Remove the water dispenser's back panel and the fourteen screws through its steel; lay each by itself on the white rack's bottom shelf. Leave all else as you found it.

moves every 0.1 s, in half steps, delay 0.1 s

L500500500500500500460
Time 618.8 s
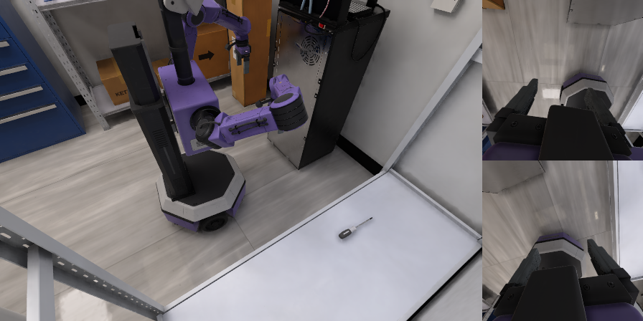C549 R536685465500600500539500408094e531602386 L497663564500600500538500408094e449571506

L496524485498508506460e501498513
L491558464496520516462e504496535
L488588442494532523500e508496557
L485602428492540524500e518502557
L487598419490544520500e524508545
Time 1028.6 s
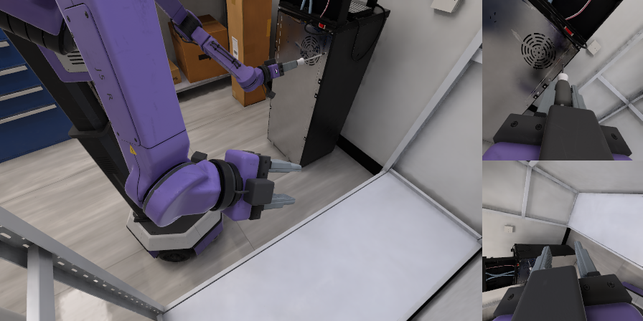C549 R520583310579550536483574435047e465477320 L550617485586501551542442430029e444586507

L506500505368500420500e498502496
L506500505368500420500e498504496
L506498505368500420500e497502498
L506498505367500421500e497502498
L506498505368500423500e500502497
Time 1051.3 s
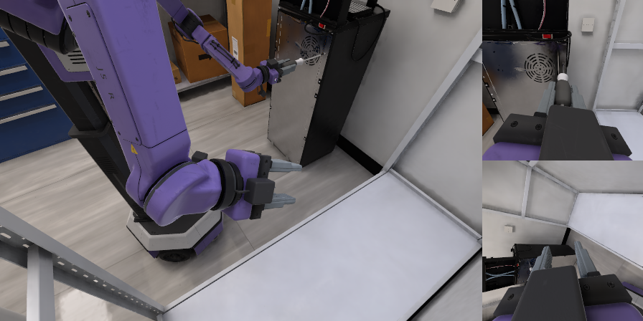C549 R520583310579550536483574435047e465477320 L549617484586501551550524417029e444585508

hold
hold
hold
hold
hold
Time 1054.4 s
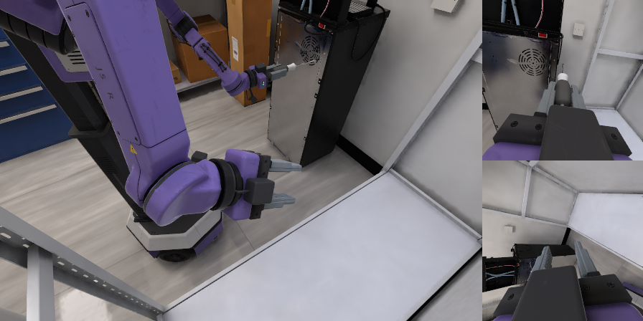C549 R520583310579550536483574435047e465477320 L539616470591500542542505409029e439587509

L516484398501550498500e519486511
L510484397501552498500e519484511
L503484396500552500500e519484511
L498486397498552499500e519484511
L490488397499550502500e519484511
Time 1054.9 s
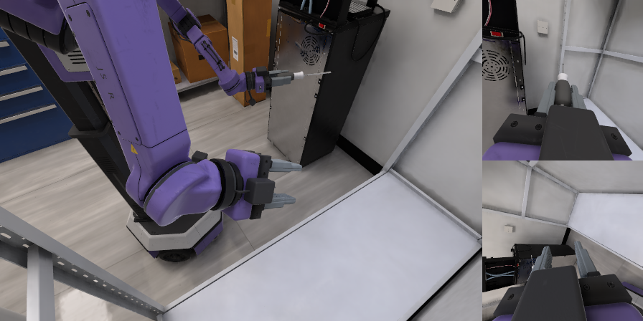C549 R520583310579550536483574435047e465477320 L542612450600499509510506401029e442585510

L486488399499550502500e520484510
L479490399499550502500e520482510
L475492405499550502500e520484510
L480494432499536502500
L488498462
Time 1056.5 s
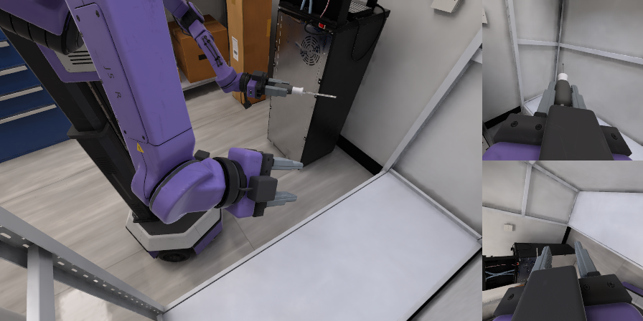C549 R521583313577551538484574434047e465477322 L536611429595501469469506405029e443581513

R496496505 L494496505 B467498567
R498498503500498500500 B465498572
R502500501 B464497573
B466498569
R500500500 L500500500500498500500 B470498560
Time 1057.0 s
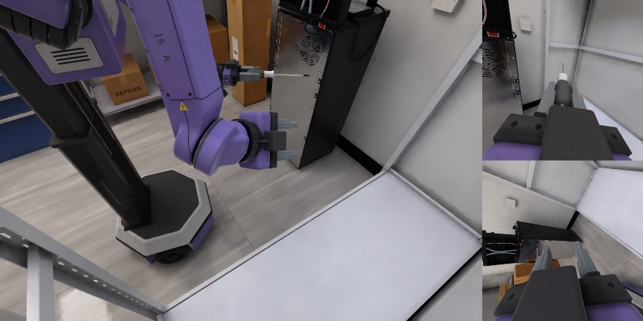C549 R524583341566550555500574432047e468477336 L511610457600501492492506401029e402580518

B476498547
R501500498 L503500500 B484499532
L504500498500500500500 B493499514
L505502496 B504499509
R502504497500502500500 L505502496 B517500518
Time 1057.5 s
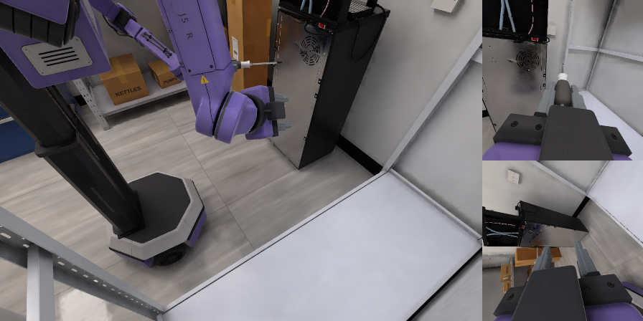C549 R522582359557550565511574433047e468477346 L492610471600501507507505400029e375581515

R504504501 B530500536
L504504508 B541501550
R506502509 B550502562
R504500508 B557503570
B560503573
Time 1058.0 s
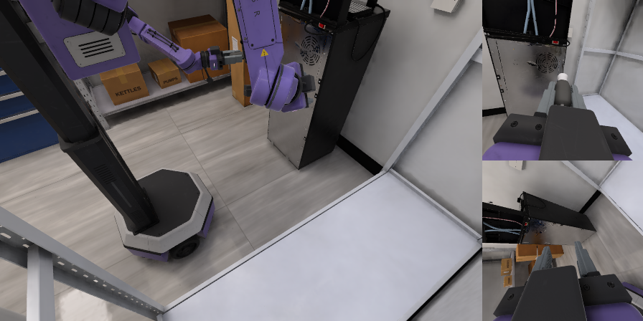C549 R542583388548550572519574435047e490477368 L497610496598501521521506402029e375581523

R499498504500498500500 L499500502 B559503573
B555503570
R496498499 B549503562
B541502550
B529501535
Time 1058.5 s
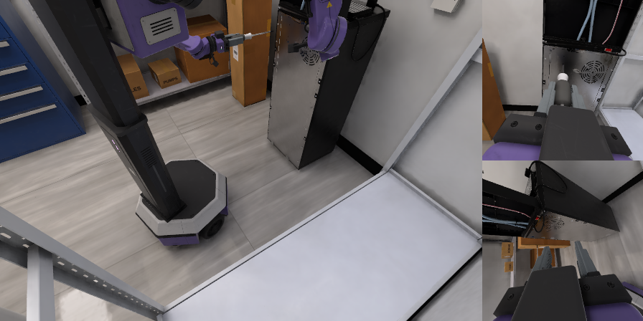C549 R566583449528551582535574442047e520477416 L495610541589501545545505411029e370581536

L499496494 B516501519
R497496490
R497496488500502500500 L499494492
hold
hold
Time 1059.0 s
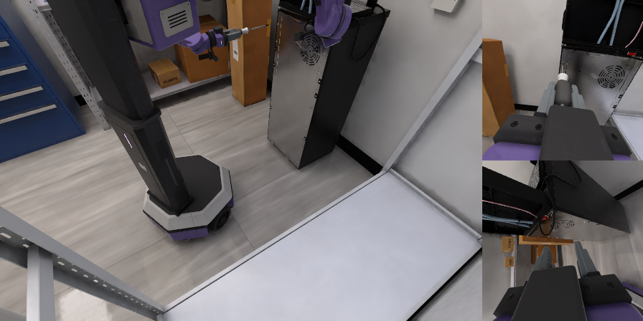C549 R570583466522550583539574445047e527477430 L493610553586501551551506414029e368581540

R502500504500500500500
R500500503
hold
hold
L503498500
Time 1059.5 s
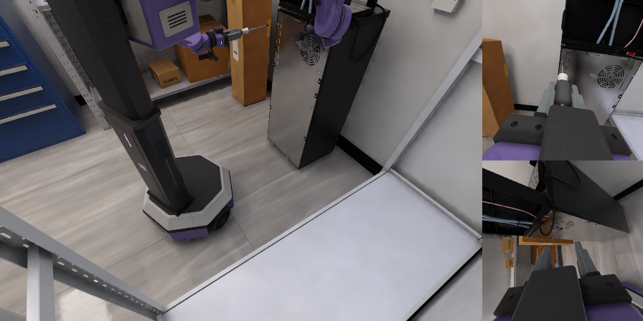C549 R570583465523551583539574445047e527477430 L493610553586501551551506414029e368581540

L515498506501500498500e507512487
L533500516e514526471
L543504526e521538454
L539512531498500499500e521540446
L527516527e514532456
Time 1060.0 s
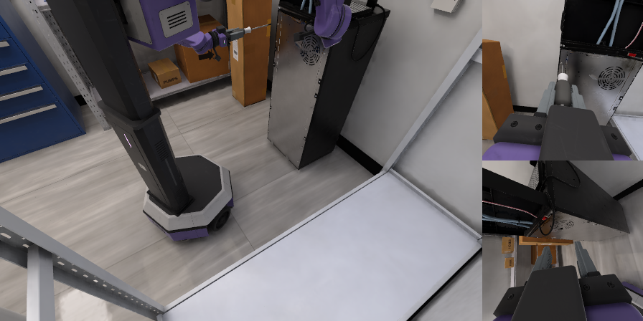C549 R570583465523550583539574445047e527477429 L497610555586500551551506414029e370584536

hold
hold
hold
hold
L502500501
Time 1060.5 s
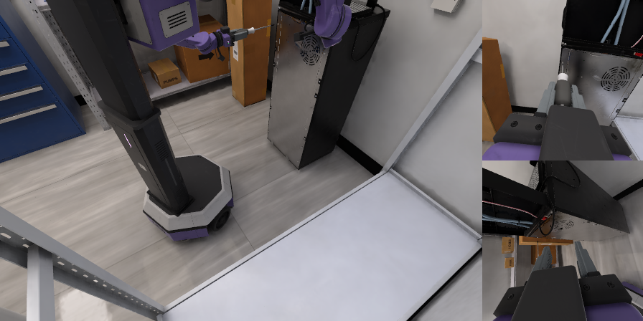C549 R570583465523550583539574445047e526477429 L500612558586500551551505414029e373588531

L511500508
L521502515
L524502518
L522500514
L516500512
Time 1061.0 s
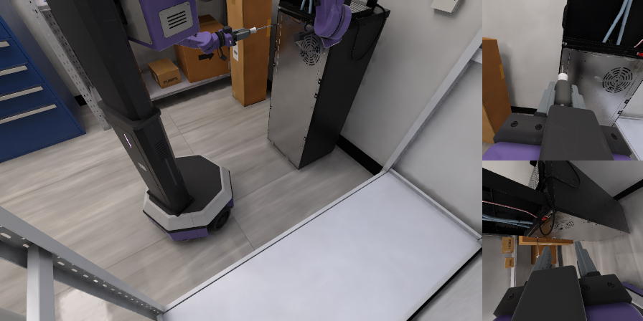C549 R570583465523550583539574445047e526477429 L503613560586500551551505414029e375588531

L510500507
L508498503
L506498502
hold
hold
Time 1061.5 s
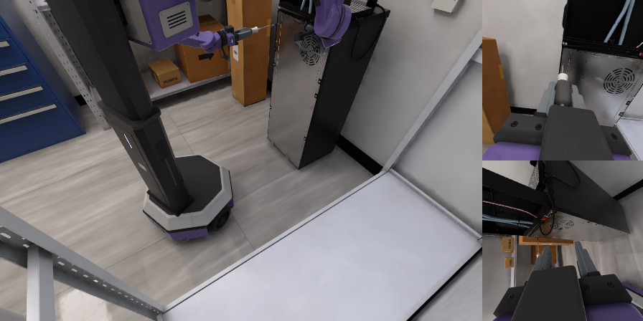C549 R570583465523550583539574445047e526477429 L505613561586500551551505414029e378587532

hold
L502500501
L503500500
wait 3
L503500502
L505500504
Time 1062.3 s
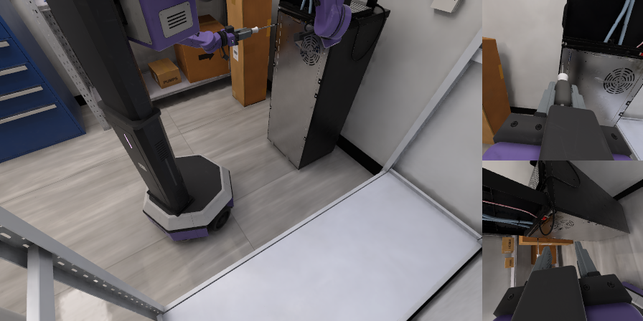C549 R570583465523550583539574445047e526477429 L505613561586500551551505414029e378587532

L505498504494500498500
L505498504461500479500e504502495
L506498505430500460500
L506500505435500460500
L506500505457500474500
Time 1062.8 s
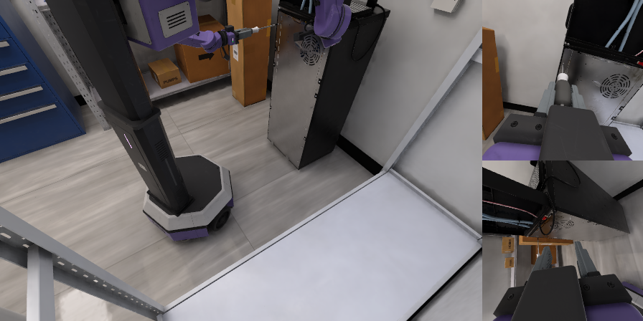C549 R570582465523550583539574445047e527477429 L506613561586501551551487415029e378587531

hold
hold
hold
hold
L500498503
L492498497e489504495
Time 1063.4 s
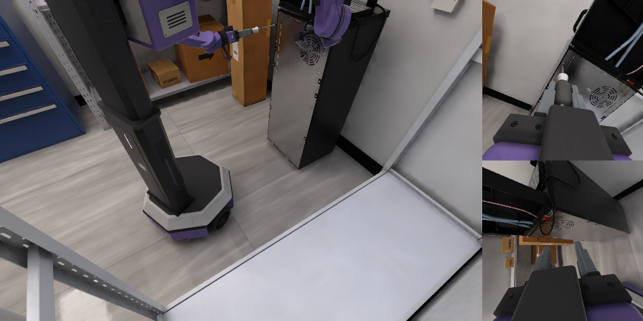C549 R570582465523550583539574445047e527477429 L506613561586500551548467419029e378587531

L475498487e470506493
L459500478505500504500e457506491
L461500479538500522500e464502496
L478498486568500539500e480498500
L494498495566500538500e495498504
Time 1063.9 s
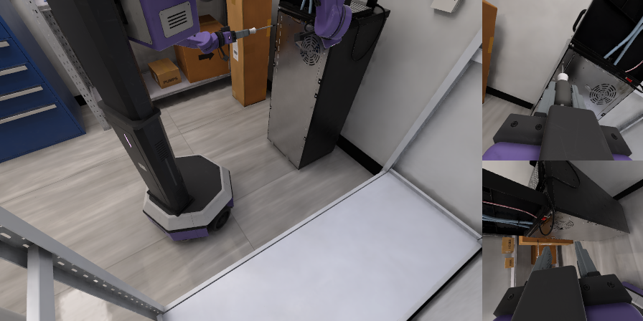C549 R570583465523550583539574445047e527477429 L501613559586501551549471418029e373588530

L501500498544500524500
hold
hold
hold
hold
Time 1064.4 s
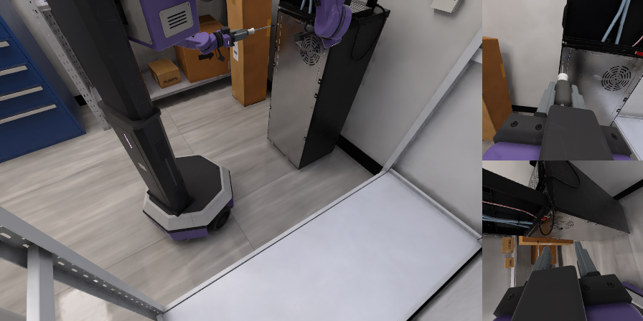C549 R570583465523550583539574445047e526477429 L500613558586501551551505414029e373588530

L511498508
L524498515
L527498517
L524498515
L516498509
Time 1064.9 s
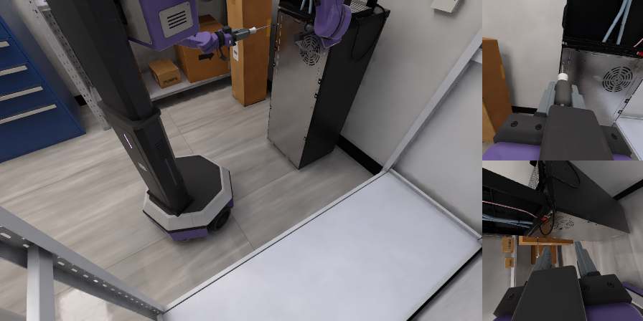C549 R570583465523550583539574445047e526477429 L502613559586500551551505414029e375588531

L511500505
L508500503
L505500504
hold
hold
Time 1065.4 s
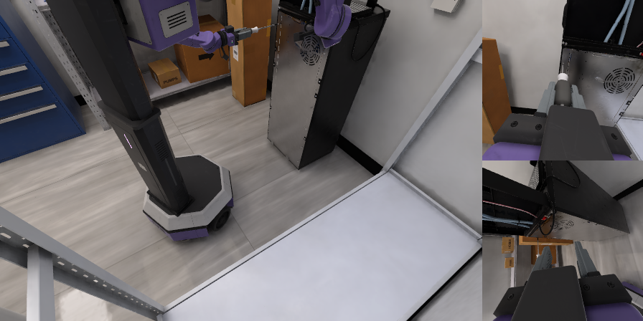C549 R570583465523550583539574445047e526477429 L505613561586501551551505414029e378587531

hold
L503500502
L503500500
hold
L501500498
L503500500
L503500502
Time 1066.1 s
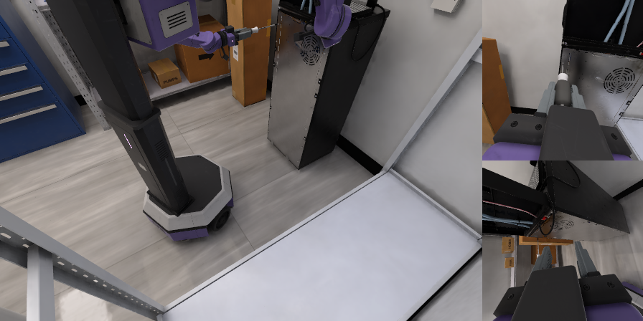C549 R570583465523550583539574445047e526477429 L505613561586501551551505414029e378587531

L505500504
L506498505492500497500
L508498506462500478500e505502494
L510500507430500460500e505504494
L510500507435500460500e505504494
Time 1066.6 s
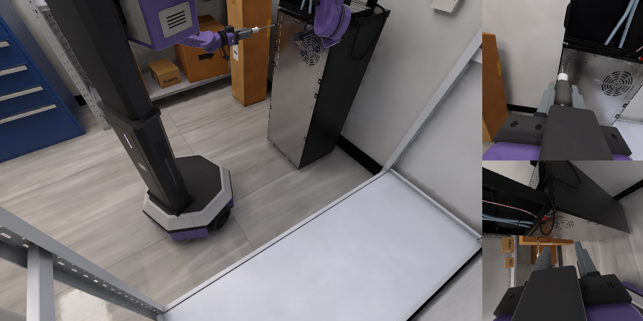C549 R569582465523550583539574445047e526477429 L505613561586501551551494414029e378587531

L506500505457500474500e502502497
hold
hold
hold
hold
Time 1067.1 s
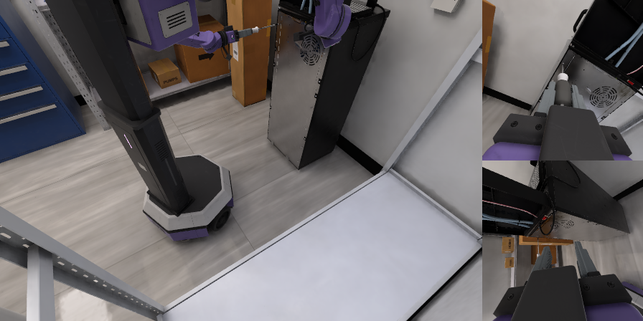C549 R569582465523550583539574445047e526477429 L506613561586501551548466419029e378588530

L506498505462500478500
L508498506426500456500e505502496
L508498506397500438500e505502494
L508500506386500433500e506504492
L506498505381500429500e505502494
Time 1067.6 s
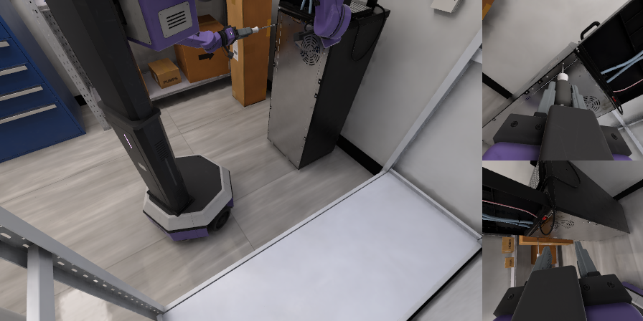C549 R569582465523550583539574445047e526477429 L506613561586500551536430439029e378588530

L506498505380500431500e504502495
L506498505378500430500e505502496
L506498505378500430500e505502496
L506500505378500430500e505502496
L506500505378500430500e505502496
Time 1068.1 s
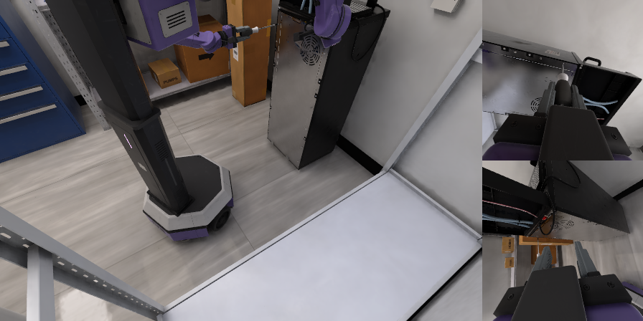C549 R569582465523550583539574445047e527477429 L506612561586500550493401513029e378589529

L506500505378500430500e505502496
L506500505378500430500e507502497
L506500505378500430500e506502499
L506500505378500430500e506502499
L506500505378500430500e504502498
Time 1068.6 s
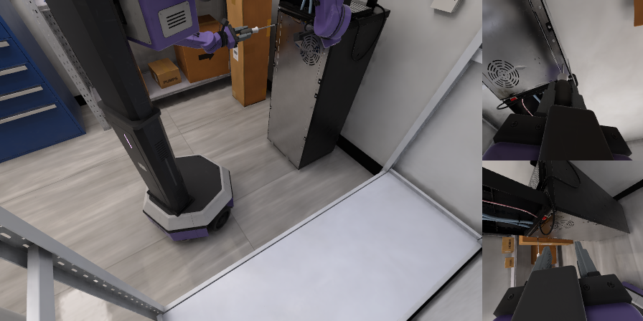C549 R569582465523550583539574445047e527477429 L505612561586499551455455577029e378589528

L506500505378500430500e505502496
L506500505380500431500e505500496
L506500505380500431500e504500498
L506500505378500430500e506500499
L506500505385500434500e504502498
